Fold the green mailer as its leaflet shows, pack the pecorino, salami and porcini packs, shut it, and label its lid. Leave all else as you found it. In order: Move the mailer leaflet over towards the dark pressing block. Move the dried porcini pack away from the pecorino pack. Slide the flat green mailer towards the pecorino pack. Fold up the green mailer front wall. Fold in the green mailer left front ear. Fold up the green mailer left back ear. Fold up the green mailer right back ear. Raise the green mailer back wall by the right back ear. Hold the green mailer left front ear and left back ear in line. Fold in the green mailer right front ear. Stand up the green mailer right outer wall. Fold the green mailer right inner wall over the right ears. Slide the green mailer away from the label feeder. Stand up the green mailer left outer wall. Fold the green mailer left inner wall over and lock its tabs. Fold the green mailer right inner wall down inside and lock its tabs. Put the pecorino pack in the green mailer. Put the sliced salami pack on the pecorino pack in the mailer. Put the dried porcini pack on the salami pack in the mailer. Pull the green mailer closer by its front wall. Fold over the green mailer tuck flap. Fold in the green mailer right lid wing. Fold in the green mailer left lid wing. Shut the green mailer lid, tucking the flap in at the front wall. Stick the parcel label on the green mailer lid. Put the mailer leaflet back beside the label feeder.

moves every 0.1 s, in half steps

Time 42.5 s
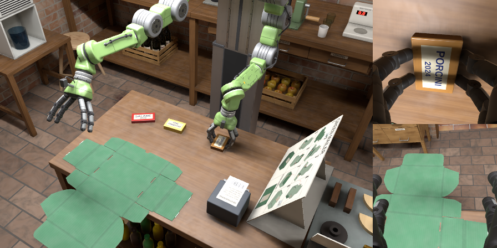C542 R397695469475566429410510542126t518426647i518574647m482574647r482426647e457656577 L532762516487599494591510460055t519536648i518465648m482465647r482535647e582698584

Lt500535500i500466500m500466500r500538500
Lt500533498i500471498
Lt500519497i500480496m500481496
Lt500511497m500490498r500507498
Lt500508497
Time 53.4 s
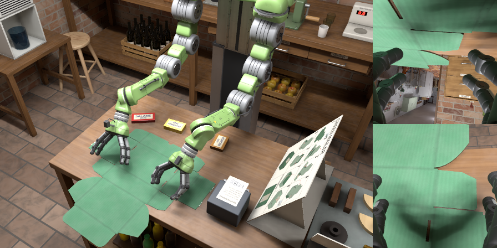C542 R419754484473566430411511545126t518426647i518574647m482574647r482426647e474719595 L477754445447566447576510436080t519548647i518453647m482453647r482547647e553730541

R577504489554512482500 L507496599546454503500t500490492i500511490m500511490r500489490
R588500489561514481500 L510496619557444503500t500489489i500512487m500512487r500488487
R578504493554514482500 L511496616558444501500t500489487i500512487m500512487r500488487
R548516497534508490500 L510496618559444501500t500489490i500509492m500509492r500491492
R517528500514502497500 L510498618560444500500i500504496m500504496r500496496
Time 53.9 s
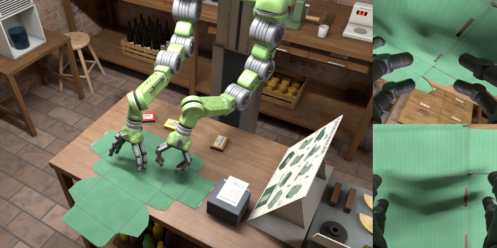C542 R437757482478592468417500556126t518426647i518574647m482574647r482426647e476701576 L479754474466586463594532488047t519532633i518469632m482469632r482531632e550727550

R504538506504500501500 L512498620560444500500i500503499m500503499r500497499
R504534506501502503500 L512498620560444500500t500501504i500504498m500504498r500497498
R505536508502502505500 L513500616559444501500t500497502i500514494m500514494r500486494
R509544510506502507500 L514506608556448500500t500502499i500501500m500501500r500499500e512482518
R510544508508502507500e508520495 L515522583537468497500t500499497i500497501m500497501r500502501e515502521
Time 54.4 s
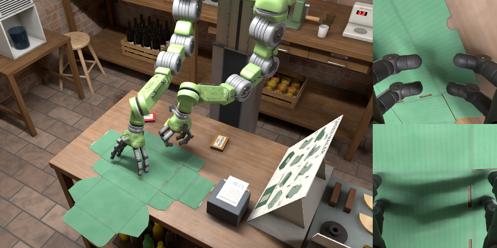C542 R437762483477592469418499558126t518426647i518574647m482574647r482423645e477703575 L482754506474597496584524549032t519527633i518479628m482479628r482521628e552721556

Rr500504502 L516536553519490496500m500493503r500507503e519514522
Rm500499500 L511528526e513512516
Rr500504502 L504510506503502499500e504502506
Rr500504502 L501502498e500498500
R508544507 Le500500500
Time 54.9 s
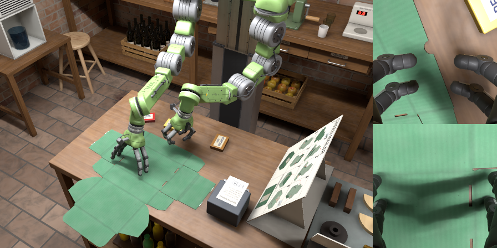C542 R438762483477592469419500558126t518426647i518574647m482576646r482424646e477704575 L484759513476597502582519554040t519528631i518472630m482472630r482528631e555723559

Rm500497501r500505502
hold
Rm500496501r500505503 L501504496
L501518492
Rm500495502 L499532485502500501500
